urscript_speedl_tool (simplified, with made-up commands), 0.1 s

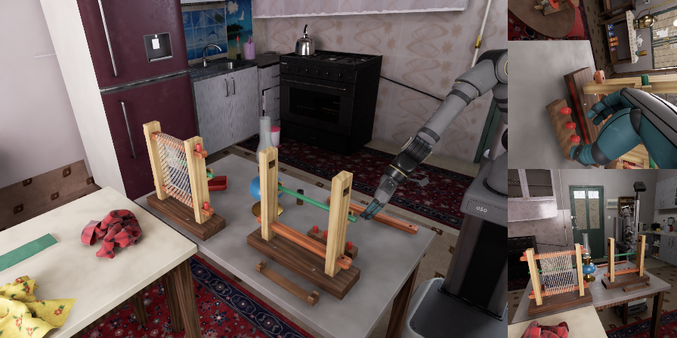R 316 592 823, -35 87 33, -57 8 -82, 42, tips 13 12 105, 18 66 105, 3 67 105. Base. Camera 1532, -2 47 88, 100 4 0

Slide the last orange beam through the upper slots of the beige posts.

speedl(in_tool([0.027, -0.229, 0.111, -0.10, -0.05, 0.19]), a=5)
rq_move(121)
set_thumb([0.000, 0.000, 0.000])
set_index([0.000, 0.000, 0.000])
set_middle([0.000, 0.000, 0.000])
set_base([0.000, 0.000, 0.00])
